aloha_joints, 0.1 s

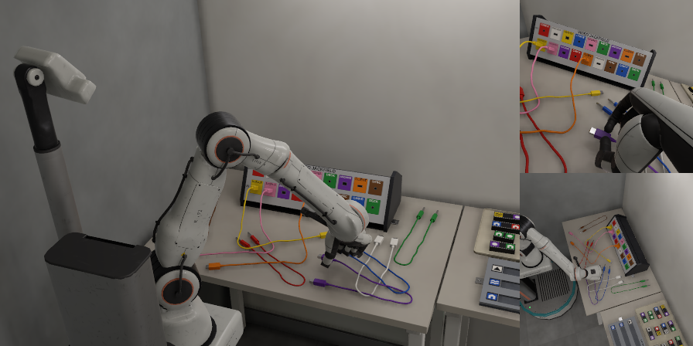R joints 49 20 121 49 48 -97, 488 -247 37, 0 34 -94, 99 -11 -5, 1, tips 25 51 154, 26 82 156, 9 64 89, -14 61 80, -31 59 72. Torso joints 442. Base. Camera -919 -698 1178, 79 36 -50, 38 -92 -7
[0.853, 0.341, 2.108, 0.856, 0.835, -1.689, 0.01, 0.025, 0.051, 0.154, 0.026, 0.082, 0.156, 0.009, 0.064, 0.089, -0.014, 0.061, 0.080, -0.031, 0.059, 0.072, 0.442, 0.000, 0.000, 0.000]

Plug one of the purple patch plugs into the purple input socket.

[0.722, 0.300, 2.031, 0.577, 0.850, -1.342, 0.00, 0.026, 0.066, 0.147, 0.028, 0.067, 0.148, 0.009, 0.064, 0.090, -0.015, 0.061, 0.080, -0.031, 0.059, 0.072, 0.442, 0.000, 0.000, 0.000]
